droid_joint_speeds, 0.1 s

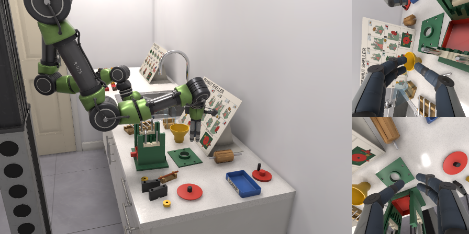R joints 2 14 92 36 -89 117, 578 -170 151, 0 0 -100, -41 -91 0, 24, tips 0 -21 145, 12 20 147, -12 20 147. L joints -26 -17 123 7 -88 20, 458 46 180, 79 -24 -56, -59 -8 -80, 15, tips 0 17 145, 12 -15 146, -12 -15 146. Torso joints 839. Base. Camera 124 -1182 709, 31 86 -39, 94 -33 3

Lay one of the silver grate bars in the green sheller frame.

[0.00, 0.00, 0.00, 0.00, 0.00, 0.00, 0.81, 0.000, 0.000, 0.000, 0.000, 0.000, 0.000, 0.000, 0.000, 0.000, 0.04, 0.14, -0.23, 0.23, 0.12, 1.31, 0.88, 0.000, 0.000, 0.000, 0.000, 0.000, 0.000, 0.000, 0.000, 0.000, 0.000, 0.000, 0.000, 0.00]
